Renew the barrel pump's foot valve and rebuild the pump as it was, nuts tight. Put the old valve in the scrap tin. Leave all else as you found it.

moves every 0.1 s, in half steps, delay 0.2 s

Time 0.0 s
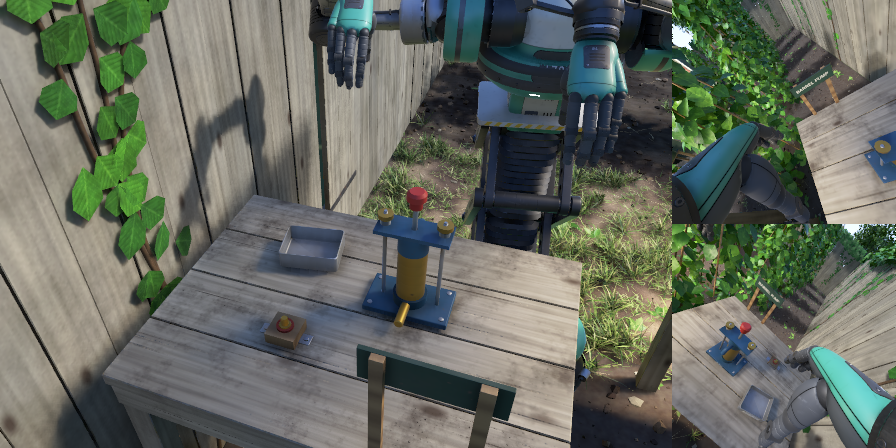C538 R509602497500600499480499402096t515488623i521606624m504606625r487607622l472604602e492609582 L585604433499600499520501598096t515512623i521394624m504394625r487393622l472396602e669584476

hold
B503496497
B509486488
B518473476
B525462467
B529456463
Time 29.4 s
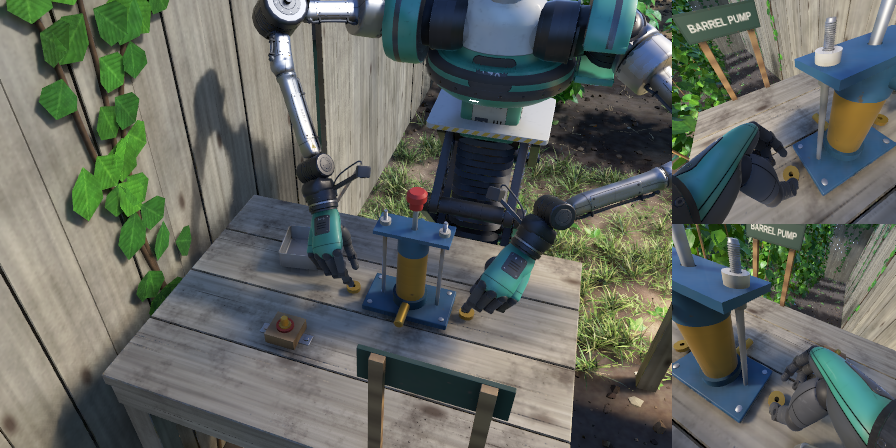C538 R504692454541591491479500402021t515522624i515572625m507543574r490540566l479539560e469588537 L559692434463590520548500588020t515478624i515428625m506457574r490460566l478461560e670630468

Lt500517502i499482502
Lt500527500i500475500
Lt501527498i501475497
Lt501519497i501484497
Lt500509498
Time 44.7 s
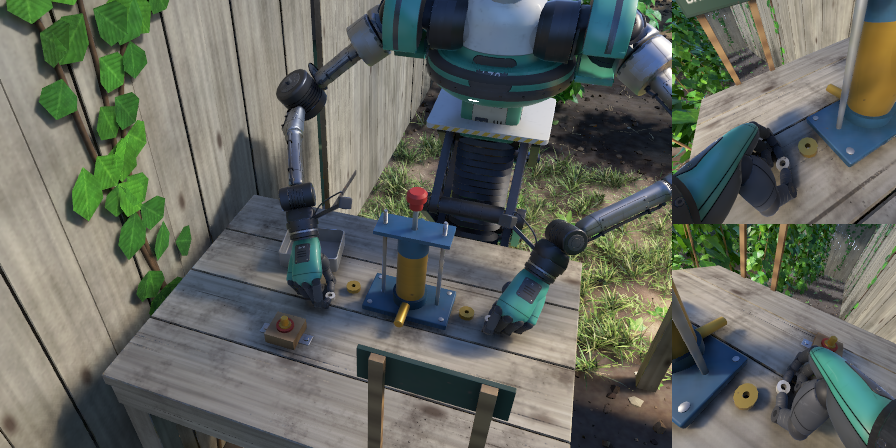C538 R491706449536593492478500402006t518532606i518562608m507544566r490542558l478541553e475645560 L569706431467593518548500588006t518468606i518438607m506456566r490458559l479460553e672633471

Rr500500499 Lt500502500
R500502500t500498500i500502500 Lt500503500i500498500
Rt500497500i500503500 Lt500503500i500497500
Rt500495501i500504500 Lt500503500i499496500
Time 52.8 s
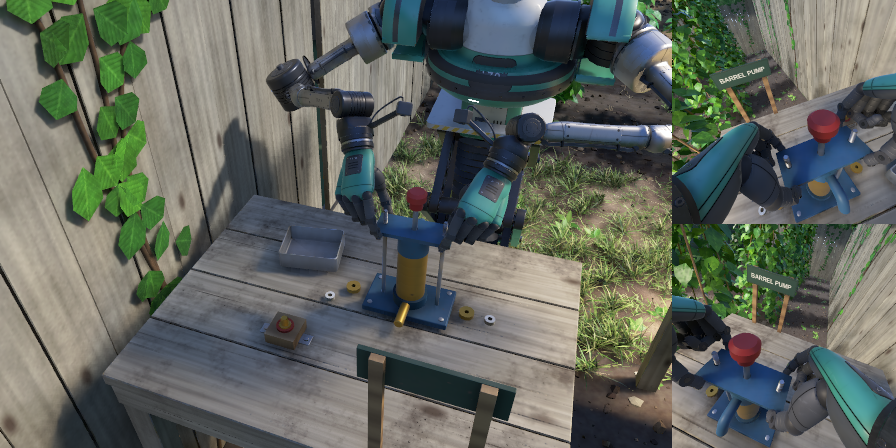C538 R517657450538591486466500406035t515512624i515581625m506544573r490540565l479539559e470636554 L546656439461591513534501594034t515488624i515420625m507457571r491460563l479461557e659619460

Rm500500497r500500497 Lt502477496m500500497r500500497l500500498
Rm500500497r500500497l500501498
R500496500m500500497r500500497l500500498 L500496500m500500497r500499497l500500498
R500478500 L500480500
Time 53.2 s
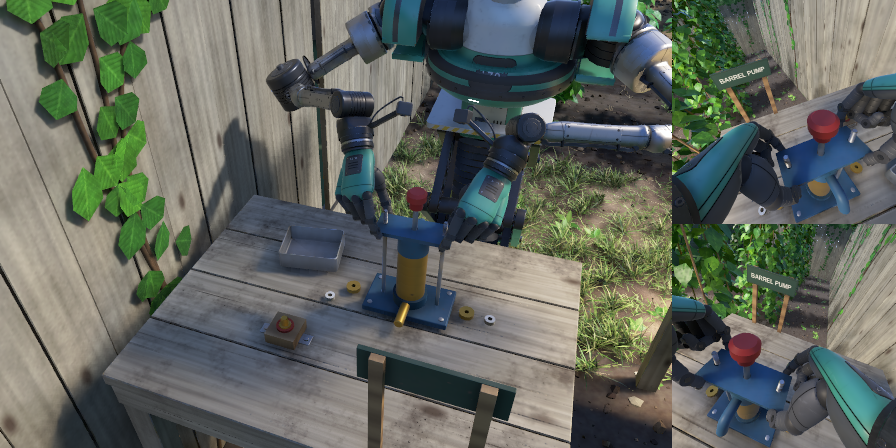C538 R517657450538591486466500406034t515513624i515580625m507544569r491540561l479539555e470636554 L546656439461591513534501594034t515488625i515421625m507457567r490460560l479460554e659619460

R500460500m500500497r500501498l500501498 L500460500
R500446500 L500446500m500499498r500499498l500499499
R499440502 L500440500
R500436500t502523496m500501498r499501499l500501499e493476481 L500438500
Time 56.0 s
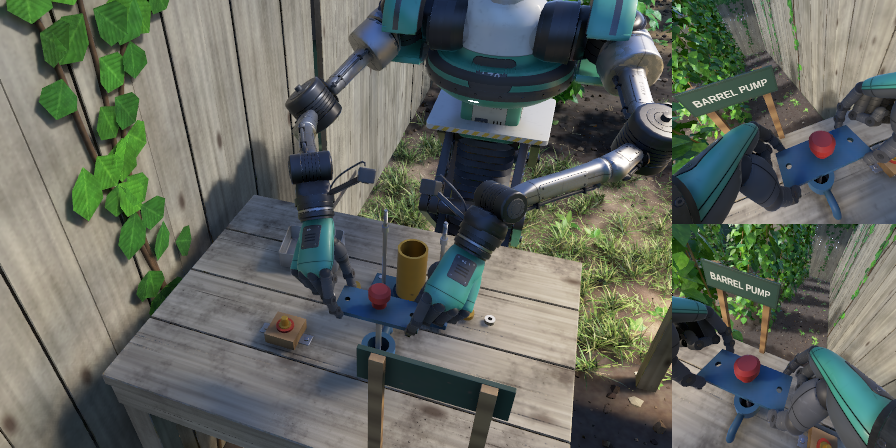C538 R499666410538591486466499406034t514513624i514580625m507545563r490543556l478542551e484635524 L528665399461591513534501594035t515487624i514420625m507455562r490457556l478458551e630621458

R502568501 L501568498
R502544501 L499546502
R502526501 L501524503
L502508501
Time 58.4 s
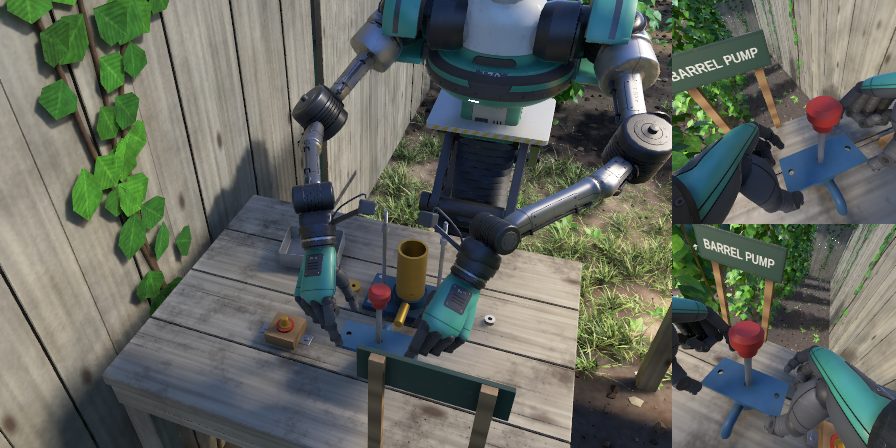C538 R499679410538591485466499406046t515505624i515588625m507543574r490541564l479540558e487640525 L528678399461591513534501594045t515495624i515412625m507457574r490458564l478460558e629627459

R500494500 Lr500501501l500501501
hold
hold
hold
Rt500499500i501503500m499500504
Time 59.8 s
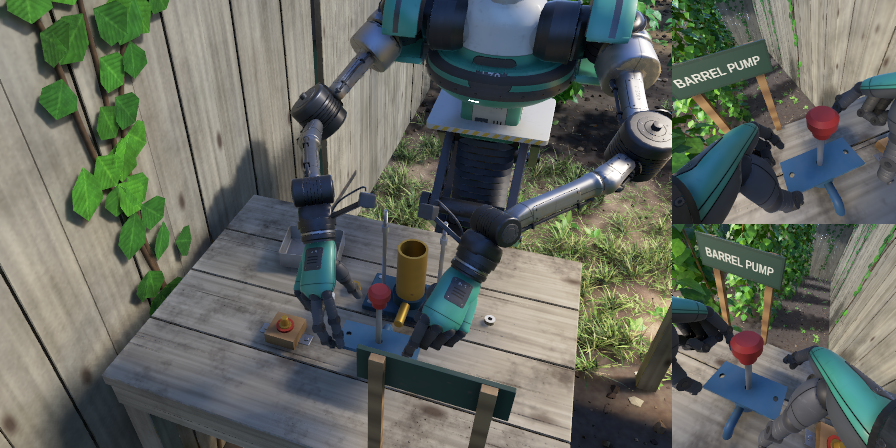C538 R499676410538591486466500406096t515488623i523604625m506606625r490541565l478540559e487639524 L528676399461591513534501594045t515495624i515412625m507457574r490460566l478461559e629625459

Lt500507500i504491500m499496522
Lt500513499i506489500m498475542
Lt500515499i506489500m500451544
Li505491499m500443527
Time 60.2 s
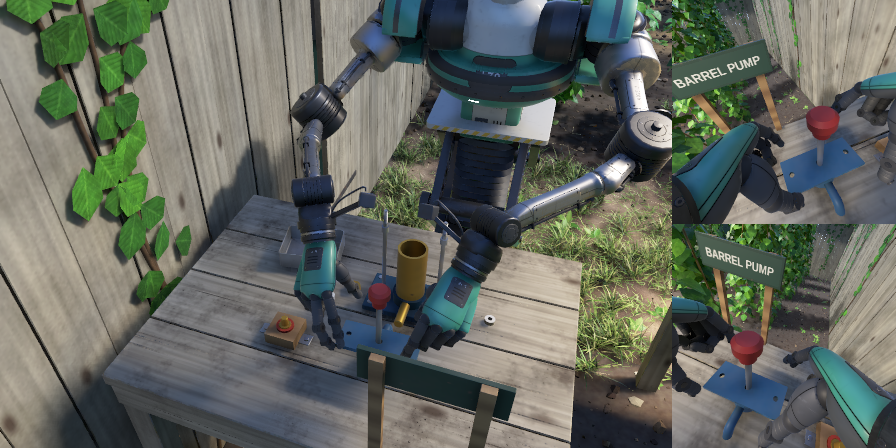C538 R499676410538591486466500406096t515487623i523604625m506607625r490541565l478540559e487639524 L528676399461591513534501594053t515499625i517406626m506456589r490460566l478461559e629625459

Lm502464508
Lm501481500
hold
hold
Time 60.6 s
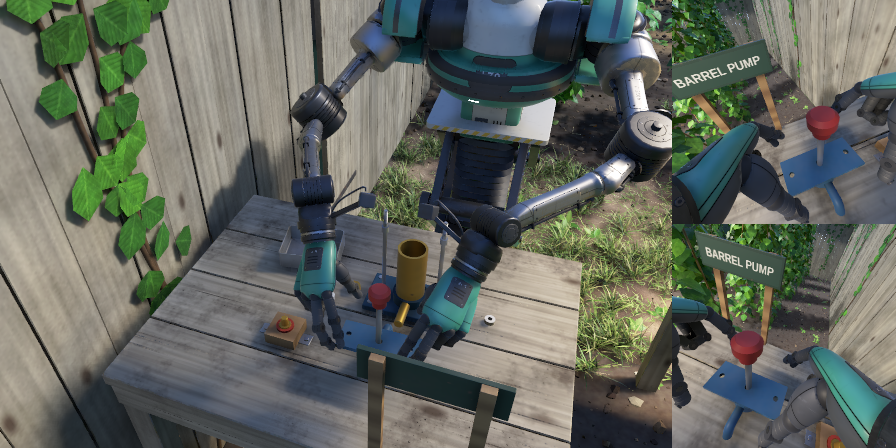C538 R499676410538591486466500406096t515487623i523604625m506607625r490541565l478540559e487639524 L528676399461591513534501594096t515512623i523395624m506399625r490460566l478461559e629625459

hold
R483488508t500504501i500496501m500496500 L500480500t500492501i500504501m500504500
R464474515t500509501i500490500m500490500e479484515 L500456500t500486501i500509501m500510500
R442460524t499511501i500489500m500488500 L497430501t500487501i500512501m500512500
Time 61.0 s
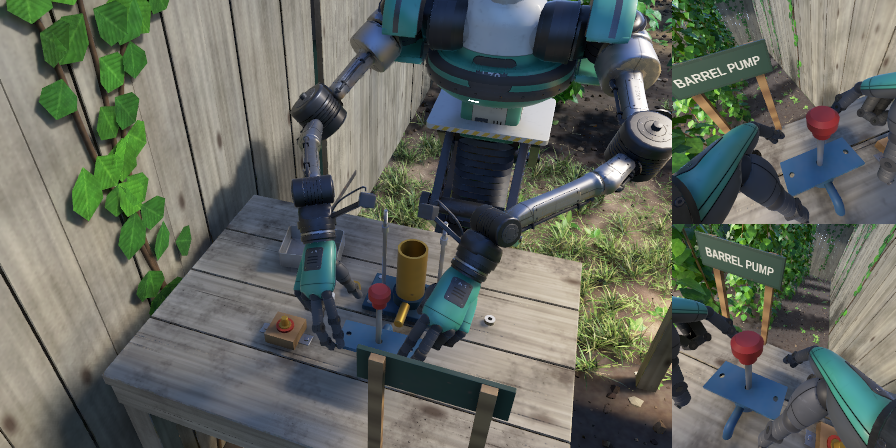C538 R499676410538591486466500406096t516488623i523604625m506607625r490541565l478540559e487639524 L528676399461591513534501594096t515512623i523395624m506393625r490460566l478461559e629625459

R428452534501500503500t499513500m500488500 L495412504t500495500i500510500m500512500
R430462557503500507500t500512500i501492499m500488500 L496402514498500496500t500497500i500504500m500505500
R442476579506500513500t500502500i500499500m500499500 L498404525497500491500t500498500i500499500m501500500
R462496595509500520500t500510500i500493500m500495500r500500499l501500499 L501426550493500481500t500492500i500501500m500502500l501500499
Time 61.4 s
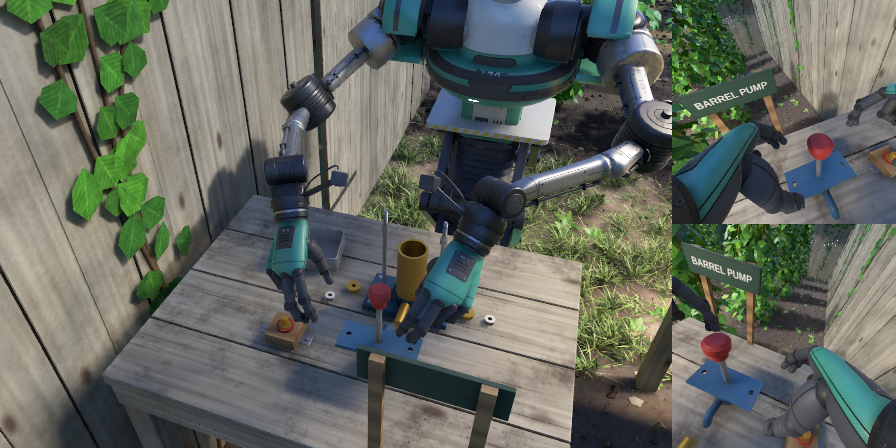C538 R486667416537592486466499406075t515502624i523592625m506592625r490541565l478540559e481636529 L528660400461591512534501594075t515498624i523408626m506408625r490460566l478461560e630620457

R479510603509500523500t500505500m500496500r500499501l501499501 L503450576491500473500t500499500i500501500m500502500l501500500
R488520607511500524500 L505472589490502467500t500496500m500503500
R493524607511500524500t500503500i500498500r500500501l500500501 L505484591490502465500t500503500i500501500m500501500
R504528605511500524500t501512499i500494500m500495499r500501498l500501498e472468584 L503490590490500465500t500503500
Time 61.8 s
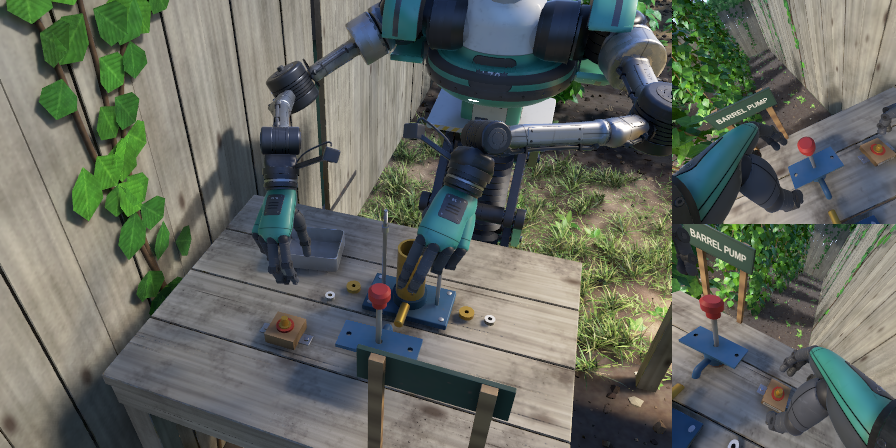C538 R478668437522597491465499406059t515510624i523584625m506586625r490540566l479539559e471634546 L528645412475597507534502594070t515494624i523409626m506409625r490460566l479461559e631610456

R516530604511502524500t500499500i500499500m500498500r499500500l500501500 L502492592490500465500
R533536600511502524500t500496500i500501500 L504498593490502465500
R547540593509500523500r500500501l500499501 L505510589490502467500
R564542582509498520500m500501500 L503542569493502474500
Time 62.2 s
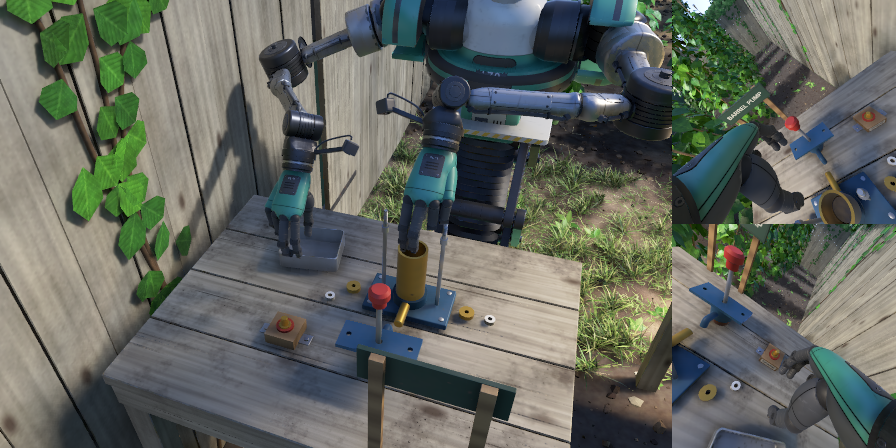C538 R479673460504600498464499407052t515515624i523581625m506582625r490540566l479540559e465628565 L530643431500600499534501594072t515496624i523409626m506410625r490460566l479461559e625604456

R574544574508500517500 L503572547495500482500e468528508
R580544564507500514500 L502578523497500491500
R585542553507500514500 L500564507
R594540532505500510500 L500542500
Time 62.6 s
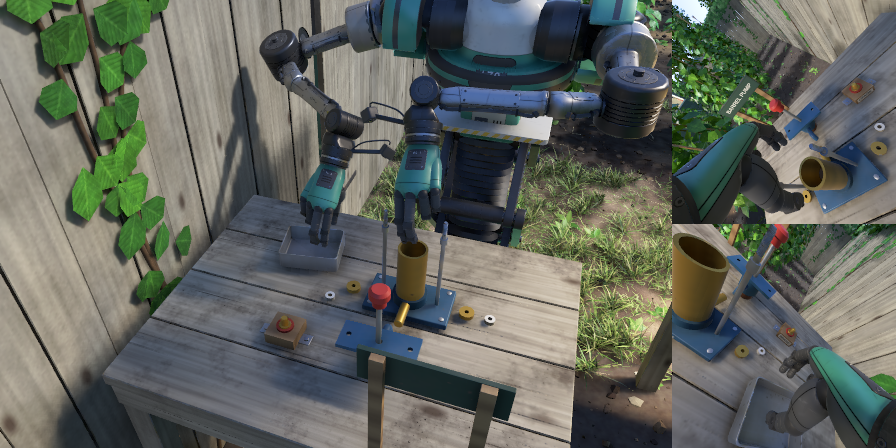C538 R492683477489599503464499407058t515510624i523583625m506583625r490540566l479539560e465626573 L531654444517598493535501594072t515497624i523409626m506410625r490460566l479461559e617604458

R599536509503500507500 L502526501
R586526492502500504500 L500512500
R569518485
R546512484e524532463
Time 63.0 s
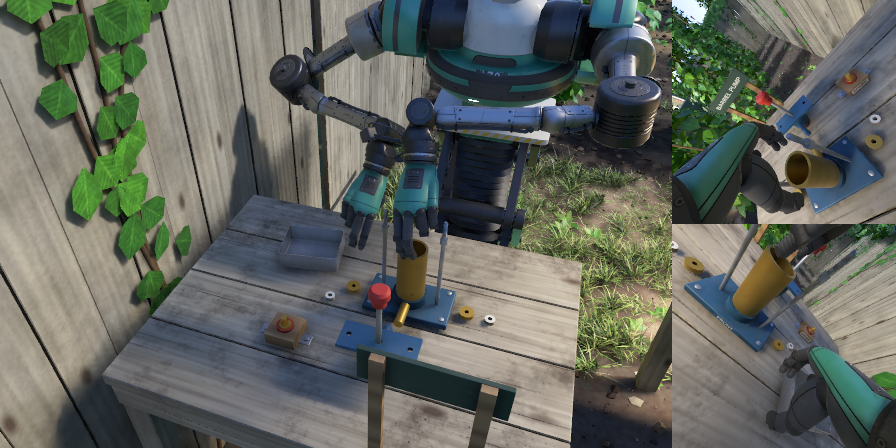C538 R512691482483598506464499407058t515510624i523583625m506583625r490540566l479539560e470639568 L532662445518598493535501594072t515497624i523409626m506410625r490460566l479461559e616608458

R527506491
R512502496
hold
hold
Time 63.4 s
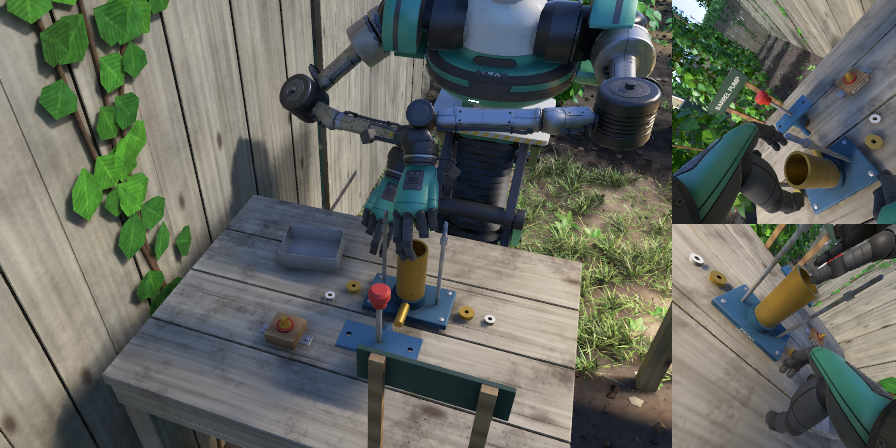C538 R521693480482598507464500407058t515510624i523583625m506584625r490540566l479539560e476648560 L531663444518598493535501594072t515497624i523409626m506410625r490460566l479461559e616609458

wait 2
R516502494 L502516501
R538506486 L501532503501500498500
R560508477 L500542500
R575510472 L500542500
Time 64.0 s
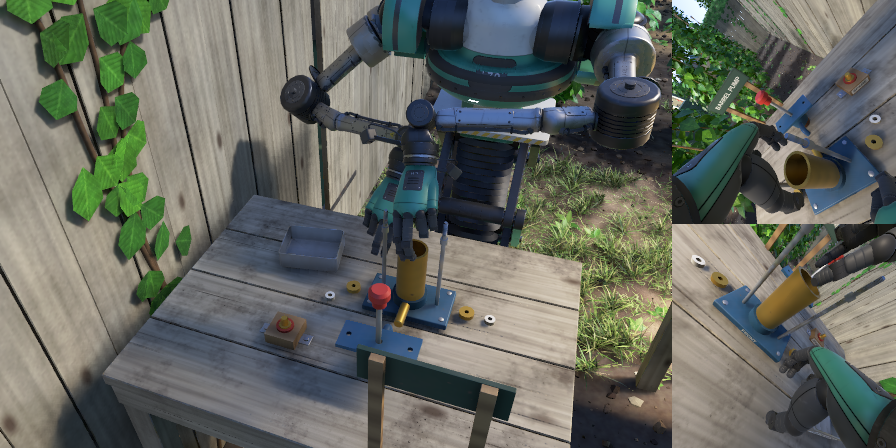C538 R523694479483598507464500407058t515510624i523583625m506584625r490540566l479539560e479651557 L532665445518598493535500594072t515497624i523409626m506410625r490460566l479461559e616610458

R571510475499498502500 L502532501
R558508480 L500518500
R538506486 L499508502
R522504492
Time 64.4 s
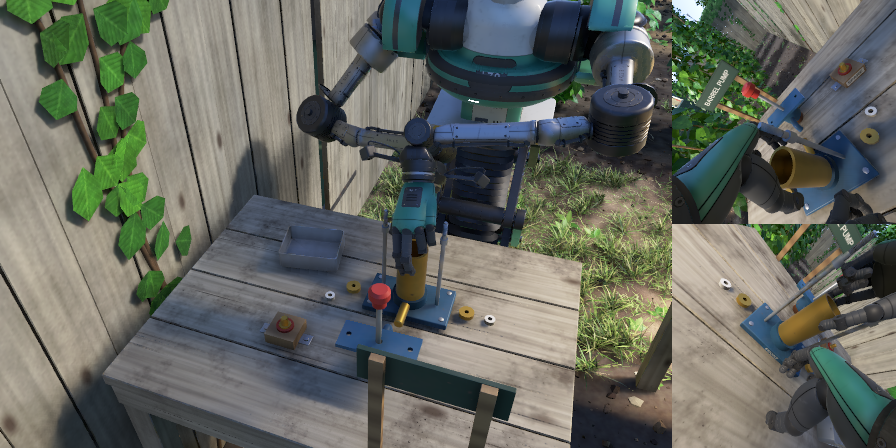C538 R536696474482598507465500406058t515510624i523583625m506584625r490540566l479539560e488657549 L532672444518598493535500594072t515497624i523409626m506410625r490460566l479461559e616613459

R509500497e504498491
hold
hold
Lt500497500i500502500m500503500
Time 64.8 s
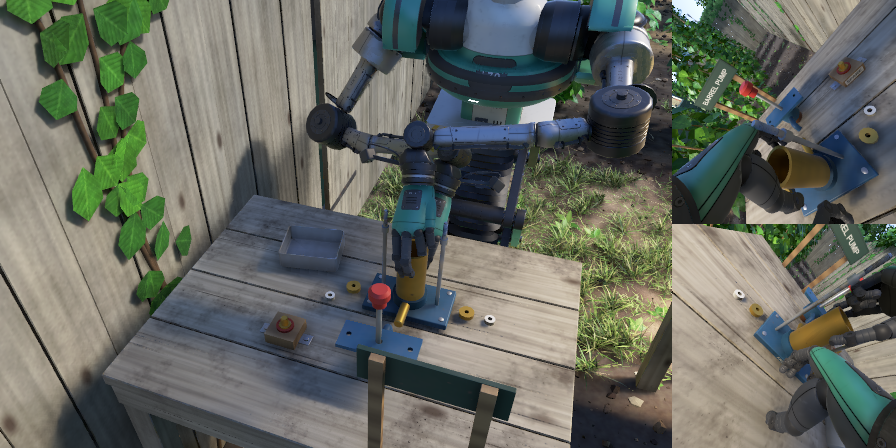C538 R542697472482598506465499406058t515510624i523583625m506584625r490540566l479539560e492659545 L531673445518598493535500594072t515497624i523409626m506410625r490460566l479461559e615613459

Lt500495500i500504500m500505500
Lm500505500
Lt500495500i500504500m500505500
Lt500496500i500504500m500505500
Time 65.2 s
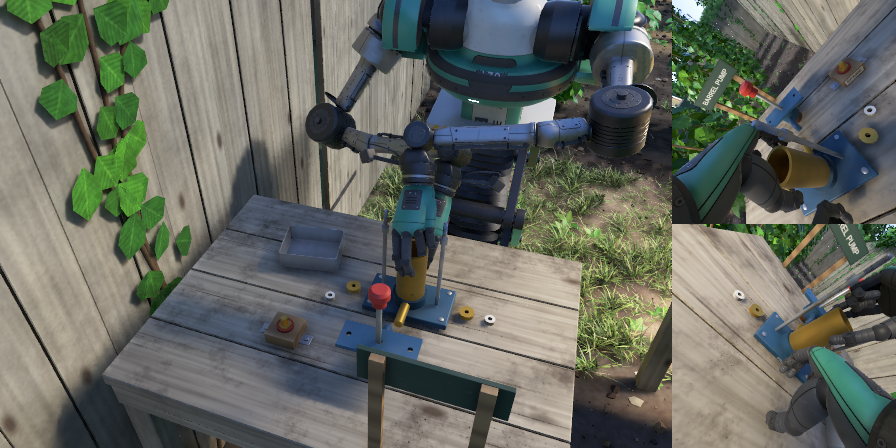C538 R542697472482598506465499406058t515510624i523583625m506584625r490540566l479539560e492659545 L531673445518598493535500594065t515493624i523412626m506413625r490460566l479461559e616613459

Lt500496500i500504500m500505500
Lt500496500i501504500m500505500
Lt500496500i501504500m500505500
Lt500501500i500505500m501500500
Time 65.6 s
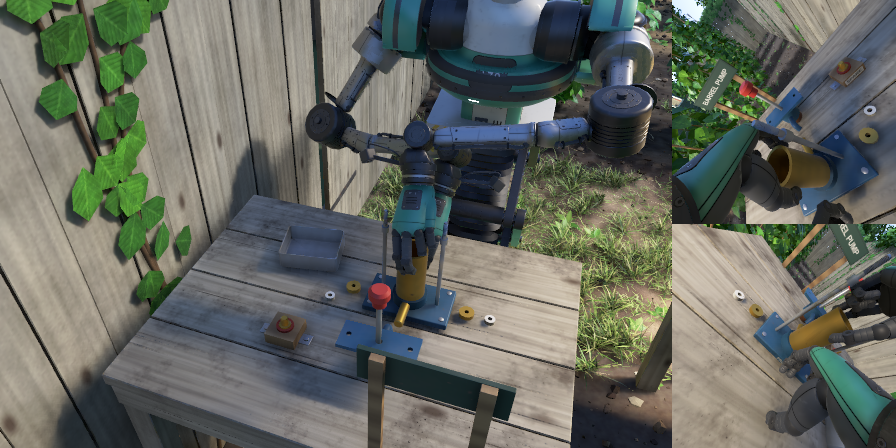C538 R542697472482598506465499406058t515510624i523583625m506584625r490540566l479539560e492659545 L531673445518598493535500594056t515489624i523417626m506419625r490460566l479461559e616613459

Li500505500
Lt501500500i500501500m500501500
Lt501486499i499506499m499507499r500500499l500500499
Lt502473496i499512498m499513497r500500497l500500498
Lt503464492i498517497m499517495l501500497
Li498517497r500500497
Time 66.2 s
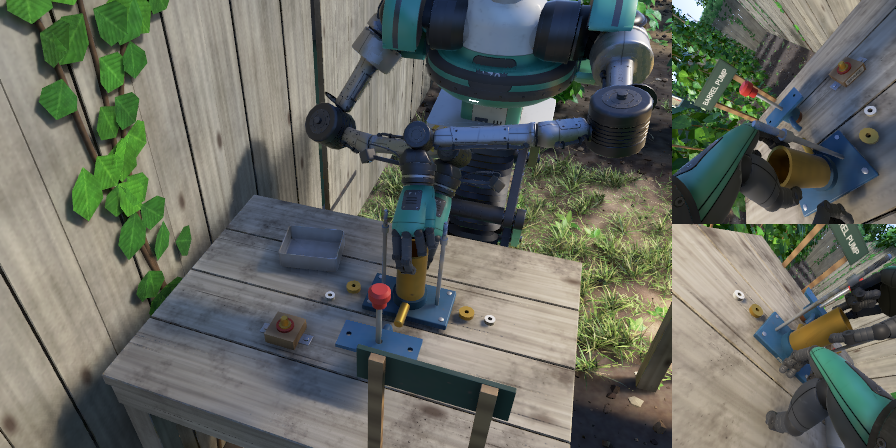C538 R541697472482598506465500406058t515510624i523583625m506584625r490540566l479539560e492659545 L531673444518598493535500594052t515488624i524421626m506421625r490460566l479461559e616613459

Lt503465491i498519496m500519495r500500497l501499497
hold
Lr500500497l500500498
Lr500499497l500500498
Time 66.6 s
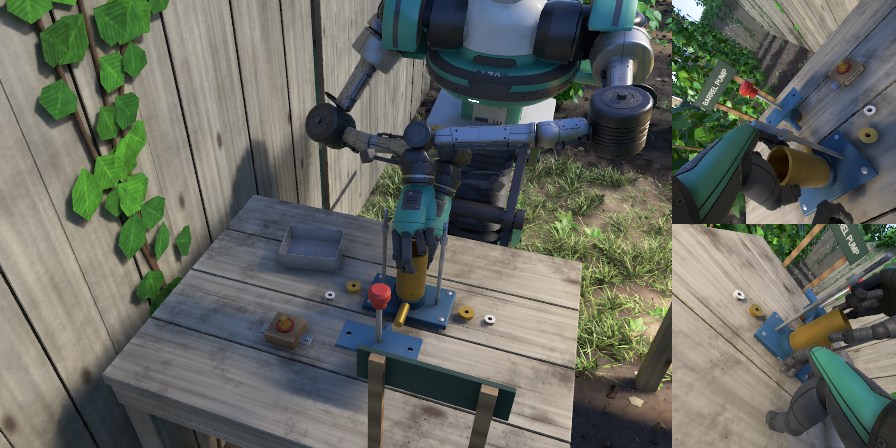C538 R542697472482598506465499406058t515510624i523583625m506584625r490540566l479539560e492659545 L531673445518598493535500594049t515486625i524422625m506422625r490460561l479461555e616613459

L500496500
L500480500
L500460500r500499498l500499498
L500440500
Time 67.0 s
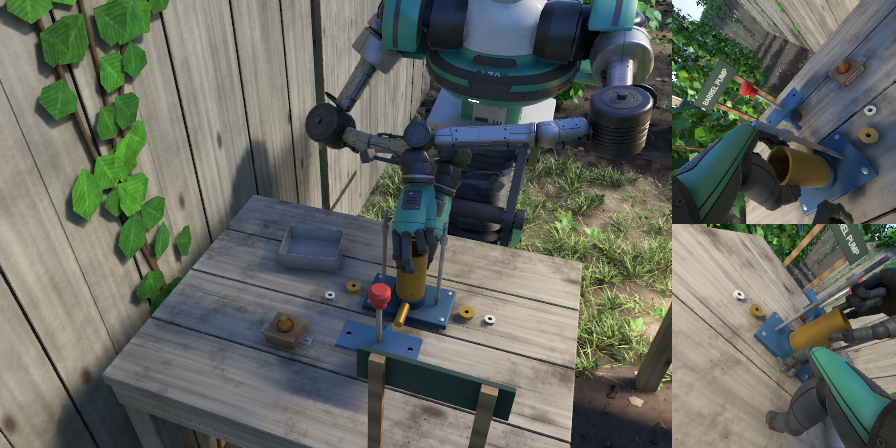C538 R542697472482598506465500406058t515510624i523583625m506584625r490540566l479539560e492659545 L531673445518598493535500594049t515486625i524422625m506422625r490459559l479460553e616613459

L499432502
L499446502r500499499l500499499
L500466500
L500484500
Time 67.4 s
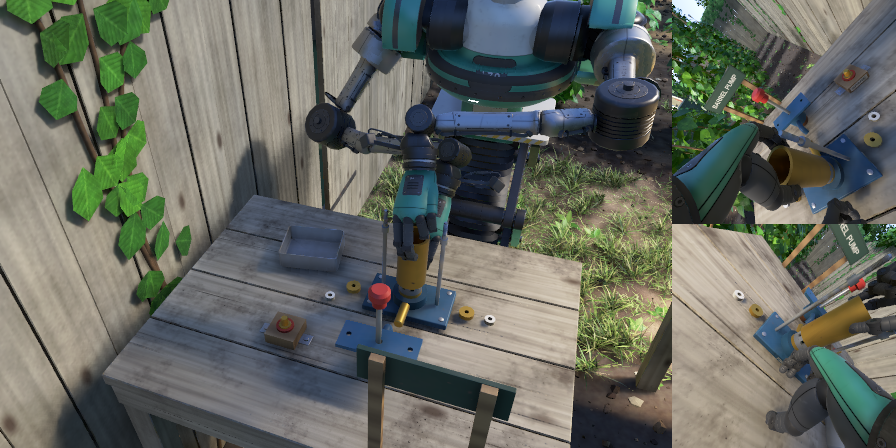C538 R541697472482598506465500406058t515510624i523583625m506584625r490540566l479539560e492659545 L531663445518598493535500594049t515486625i524422625m506422626r490458557l478459551e616608458

hold
hold
hold
hold
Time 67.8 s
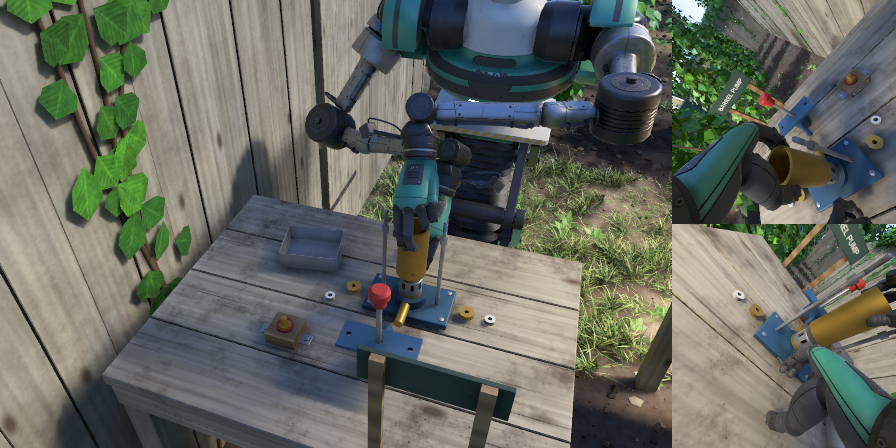C538 R541697472482598506465500406058t515510624i523583625m506584625r490540566l479539560e492659545 L531660444518598493535500594049t515486625i524422625m506422626r490458556l478459551e616606458

L494494484
L487496465e493508503
L482496448e488508504
L481498438t501465490r499499500e485502505
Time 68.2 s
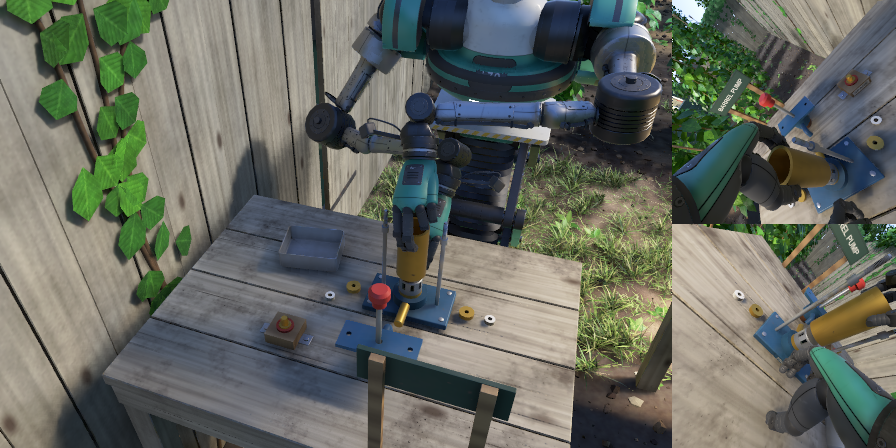C538 R541697472482598506465500406058t515510624i523583625m506584625r490540566l479539560e492659545 L531659443518598493535500594049t515486625i524422625m506422626r490458556l478459551e616606458

L492500431499500502500e494500501
L509504432e511502498
L536510440e533504490
L558514452
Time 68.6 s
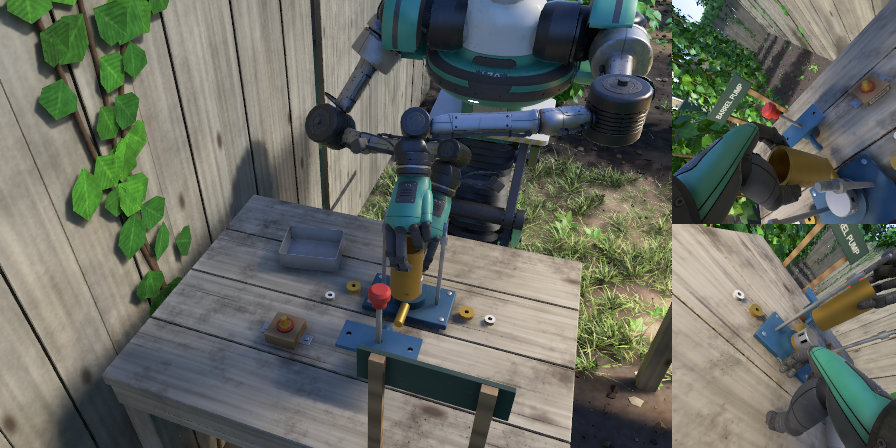C538 R541697472482598506465500406058t515510624i523583625m506584625r490540566l479539560e492659545 L528660430518598494535499594049t515486624i524422625m506422626r490457556l478459551e613608459

L569518459
R502496501 L572518463
R500482500 L571518465
R498464496 L569518464
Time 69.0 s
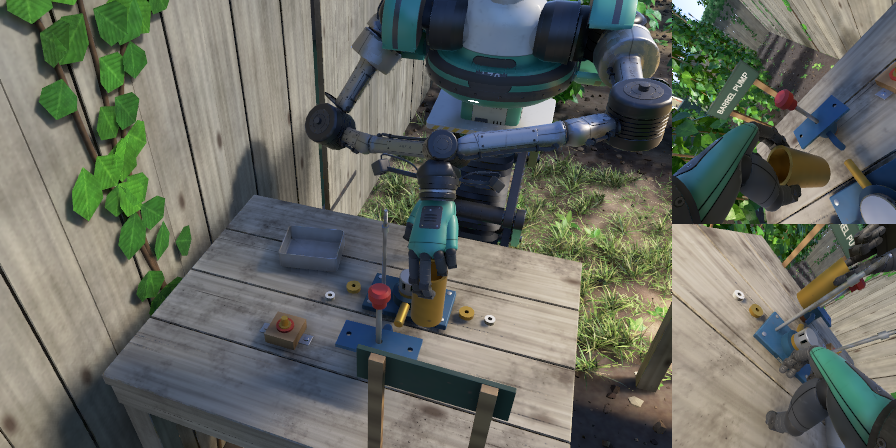C538 R542697472482598506465500406058t515510624i523583625m506584625r490540566l479539560e492659545 L540665417518598493535500594049t515486624i524422625m506422626r489457556l478459551e627609456

R497442491 L569520464
R494428480 L571522465
R485434457 L569524466502500501500
R476452434502500501500e503474454 L565526466
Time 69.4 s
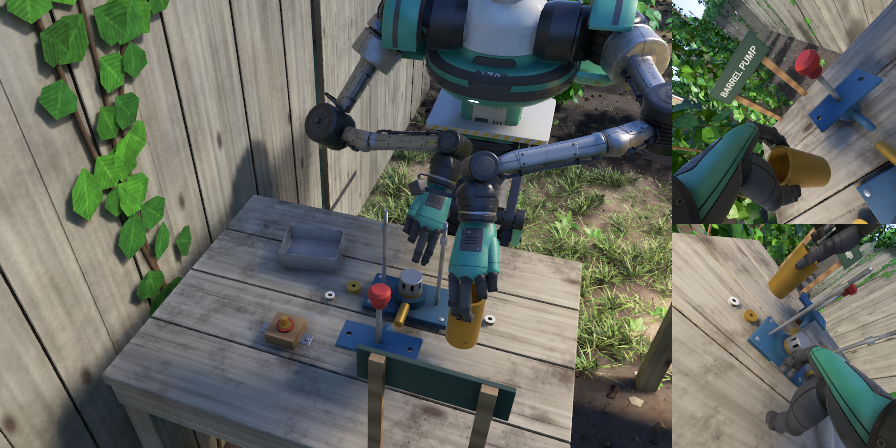C538 R541690471482598506465499406058t515510624i523583625m506584625r490540566l479539560e492658542 L553669410518598493535500594049t515486624i524422625m506422626r489457556l478459551e637611455

R470476421e504474457 L556522469
R468494420e506480466 L547516476
R473502435 L531510485
R479502451 L517502492
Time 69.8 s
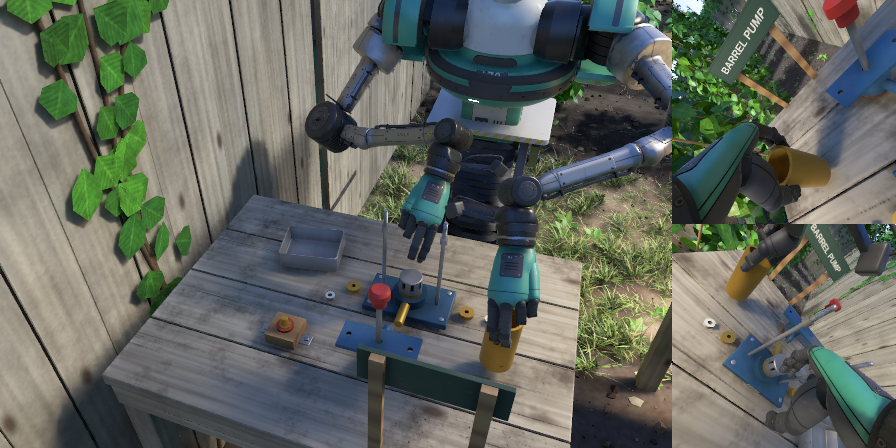C538 R536679458482598507465500406058t515510624i523583625m506584625r490540566l479539560e493653533 L567676403517598494535500594049t515486624i524422625m506422626r489457556l478459551e647612456

R489502469 L507496497
R493500481 L502494501
hold
hold
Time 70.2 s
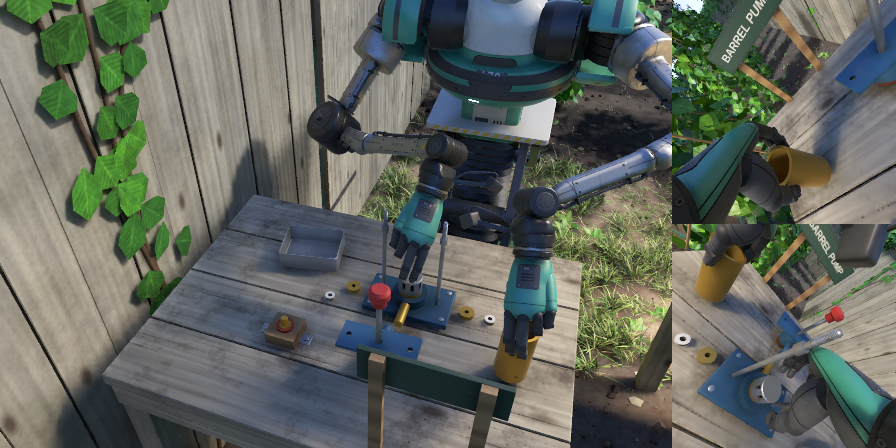C538 R532680446482598507465501406058t515510624i523583625m506584625r490540566l479539560e495651529 L572678400517598494535500594049t515486624i524422625m506422626r489457556l478459551e651613457

hold
hold
hold
hold
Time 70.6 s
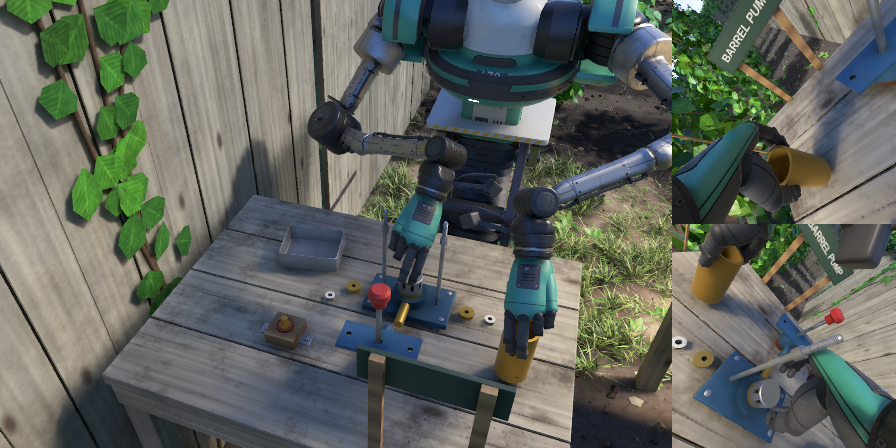C538 R531680445482598507465500406058t515510624i523583625m506584625r490540566l479539560e495651528 L572678400518598494535500594049t515486624i524422625m506422626r489457556l478459551e651613457

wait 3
R498512503 L501492503
R496526502
R499532502 L499494502
R500532500
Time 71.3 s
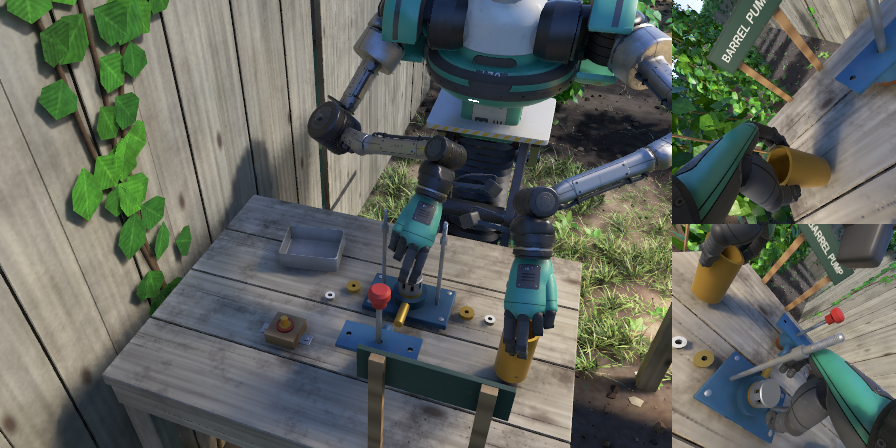C538 R531681445482598507465500406058t515510624i523583625m506584625r490540566l479539560e495651529 L572678400518598494535500594049t515486624i524422625m506422626r489457556l478459551e651613457

R501526503
R501516503
R499506502
hold
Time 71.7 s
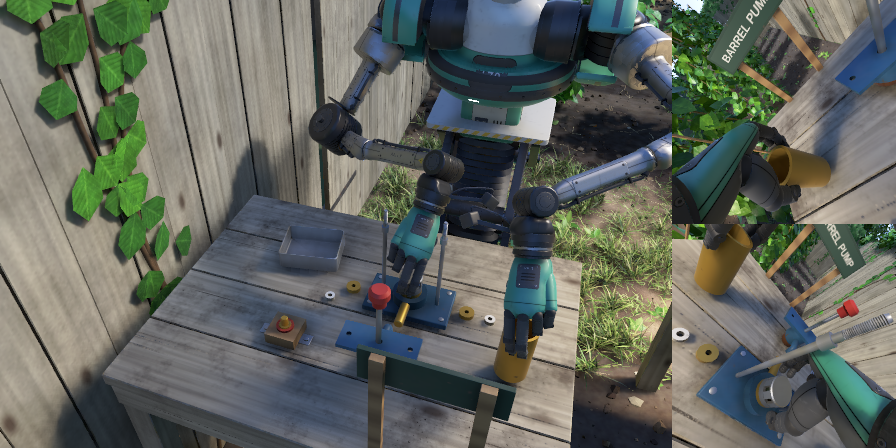C538 R531688445482598507465500406058t515510624i523583625m506584625r490540566l479539560e495653531 L572678400518598494535500594049t515486624i524422625m506422626r489457556l478459551e651613457

hold
Rt500504500i500497500m500497500
Rt500506500i500495500m500495500
Ri500495500
Rt500505500i500495500m500495500
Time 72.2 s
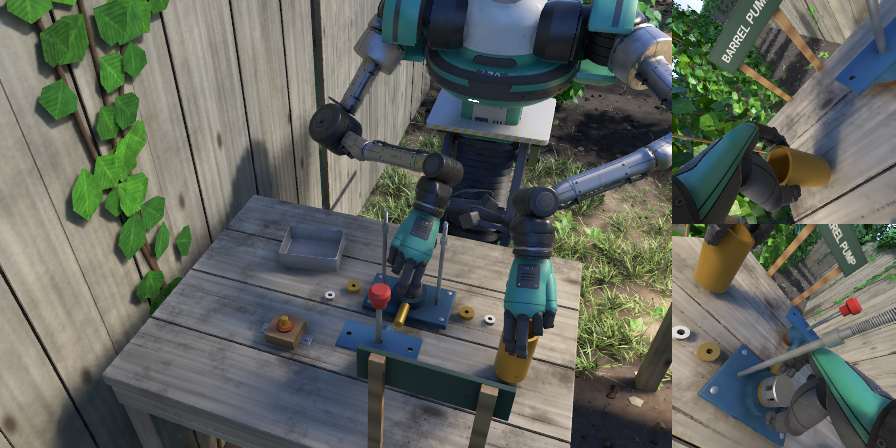C538 R531689445482598507465500406057t515511624i523582625m506583625r490540566l479539560e495653531 L572678400518598494535500594049t515486624i524422625m506422626r489457556l478459551e651613457

Rt500504500i500495500m500495500
Rt500504500i500495500m500495500
Rt500504500i500495500m500495500
Rt500499500i500501500m500495500
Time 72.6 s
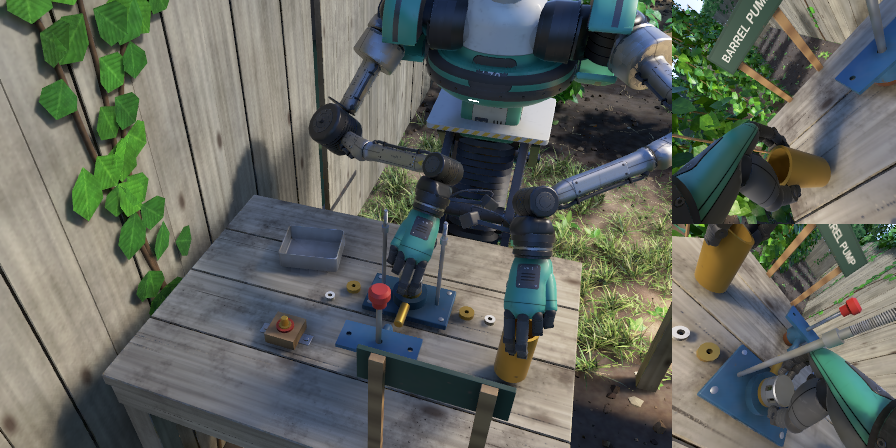C538 R531689445482598507465500406044t515517624i523576625m506576625r490540566l479539560e495653531 L572678400518598494535500594049t515486624i524422625m506422626r489457556l478459551e651613457

Ri500501500m500495500
Rt500503500i500497500m500499500
Rt501513498i500493499m500497499r500500498l500501498
Rt501521496i499490498m500494498r500500497l501500497
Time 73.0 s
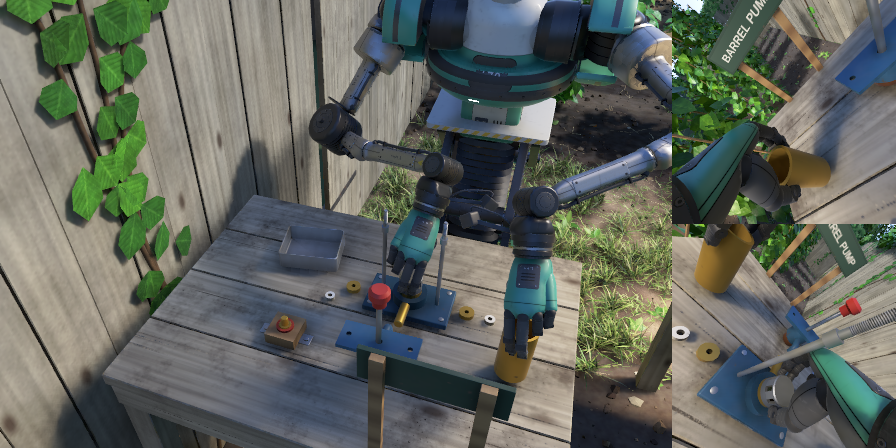C538 R531689445482598507465500406041t515517624i524575626m506571625r490540566l479539560e495653531 L572678400518598494535500594049t515486624i524422625m506422626r489457556l478459551e651613457

Rt501519496l501500497
Rt501519496i499490498m500492497r500500497l501501497
Ri499489498m500491497r500500497l501500497
Rr500500497l500500498
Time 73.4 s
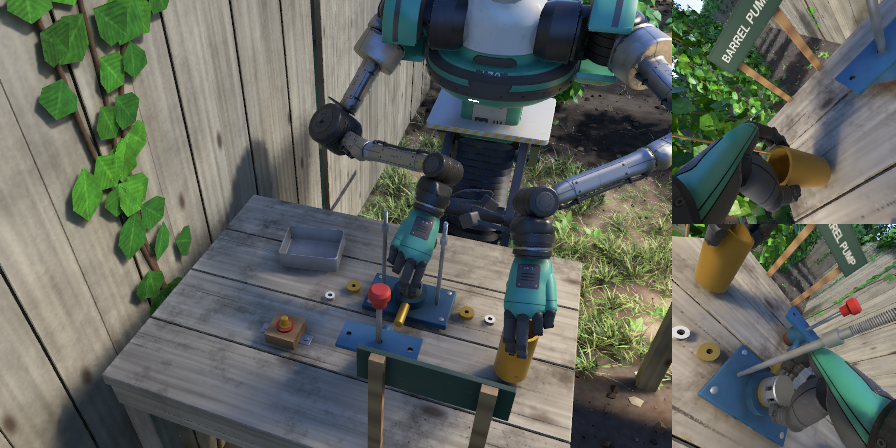C538 R531689445482598507465500406037t515520624i524573625m506571625r490540563l479539557e495653531 L572678400518598494535500594049t515486624i524422625m506422626r489457556l478459551e651613457

Rt501519496r500500497l500500498
R502496501t502520496l500500498
R502484501t502521495r500501497l500501498
R500468500i498489498m500491497l500501498
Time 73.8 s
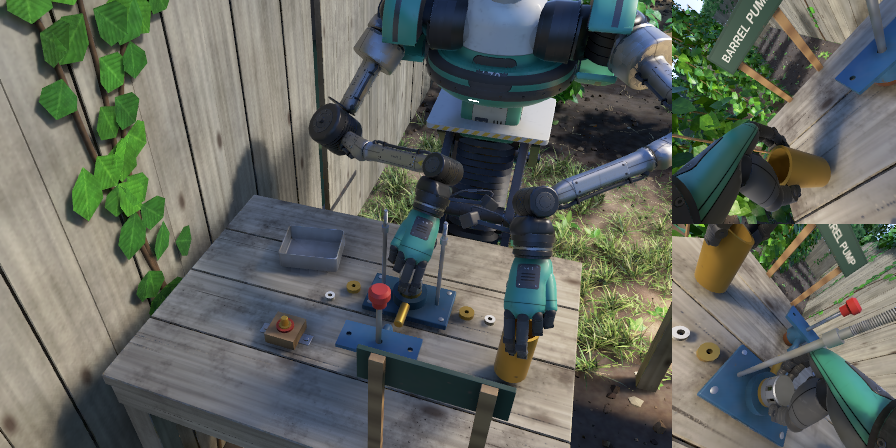C538 R531689445482598507465500406037t515520624i524573625m506571625r491540560l479540554e495653531 L572678400518598494535500594049t515486624i524422625m506422626r489457556l478459551e651613457

R499454502 Lt500465491m500519494
R503448507r499501499l500501499
R510452525e490490493
R517460547e487496506
